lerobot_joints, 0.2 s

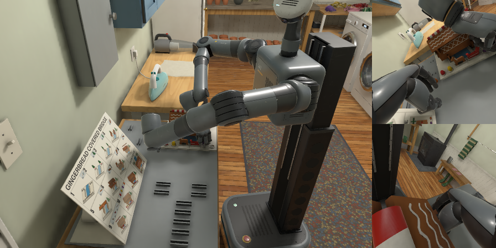R joints 65 64 -86 127 99 -47 -43, 375 -54 827, -8 -7 -99, -34 94 -4, 10, tips 17 34 124, 25 60 124, 6 60 125, -13 42 59. L joints 94 43 -120 75 -12 38 90, 595 10 875, 0 -1 -100, 0 100 -1, 24, tips 17 -26 124, 25 -67 125, 6 -67 125, -13 -40 66. Torso joints 641. Base. Camera 578 965 1638, -9 -82 -56, -99 12 -1
{"right_j1.pos": 65.2, "right_j2.pos": 63.7, "right_j3.pos": -85.6, "right_j4.pos": 127.5, "right_j5.pos": 98.8, "right_j6.pos": -47.1, "right_j7.pos": -42.6, "right_grip.pos": 10, "right_thumb_x.pos": 16.6, "right_thumb_y.pos": 33.6, "right_thumb_z.pos": 123.8, "right_index_x.pos": 24.7, "right_index_y.pos": 59.9, "right_index_z.pos": 123.9, "right_middle_x.pos": 5.6, "right_middle_y.pos": 59.8, "right_middle_z.pos": 125.0, "right_ring_x.pos": -13.5, "right_ring_y.pos": 42.4, "right_ring_z.pos": 58.7, "left_j1.pos": 93.7, "left_j2.pos": 42.8, "left_j3.pos": -120.3, "left_j4.pos": 75.2, "left_j5.pos": -12.3, "left_j6.pos": 37.8, "left_j7.pos": 90.1, "left_grip.pos": 25, "left_thumb_x.pos": 16.6, "left_thumb_y.pos": -26.3, "left_thumb_z.pos": 123.5, "left_index_x.pos": 25.4, "left_index_y.pos": -67.1, "left_index_z.pos": 124.5, "left_middle_x.pos": 5.6, "left_middle_y.pos": -67.2, "left_middle_z.pos": 124.8, "left_ring_x.pos": -13.1, "left_ring_y.pos": -40.4, "left_ring_z.pos": 66.2, "t1.pos": 641.2, "forward.pos": 0.0, "left.pos": 0.0, "turn_left.pos": 0.0}

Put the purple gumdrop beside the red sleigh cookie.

{"right_j1.pos": 64.8, "right_j2.pos": 63.3, "right_j3.pos": -85.7, "right_j4.pos": 126.8, "right_j5.pos": 98.7, "right_j6.pos": -47.0, "right_j7.pos": -43.3, "right_grip.pos": 0, "right_thumb_x.pos": 16.3, "right_thumb_y.pos": 38.1, "right_thumb_z.pos": 122.3, "right_index_x.pos": 24.8, "right_index_y.pos": 57.9, "right_index_z.pos": 123.5, "right_middle_x.pos": 5.6, "right_middle_y.pos": 56.4, "right_middle_z.pos": 123.7, "right_ring_x.pos": -13.5, "right_ring_y.pos": 42.4, "right_ring_z.pos": 58.8, "left_j1.pos": 93.7, "left_j2.pos": 42.7, "left_j3.pos": -120.3, "left_j4.pos": 75.2, "left_j5.pos": -12.3, "left_j6.pos": 37.8, "left_j7.pos": 90.1, "left_grip.pos": 25, "left_thumb_x.pos": 16.7, "left_thumb_y.pos": -26.3, "left_thumb_z.pos": 123.5, "left_index_x.pos": 25.1, "left_index_y.pos": -67.2, "left_index_z.pos": 124.5, "left_middle_x.pos": 5.6, "left_middle_y.pos": -67.3, "left_middle_z.pos": 124.8, "left_ring_x.pos": -13.3, "left_ring_y.pos": -40.4, "left_ring_z.pos": 66.3, "t1.pos": 641.2, "forward.pos": 0.1, "left.pos": 0.1, "turn_left.pos": 0.0}
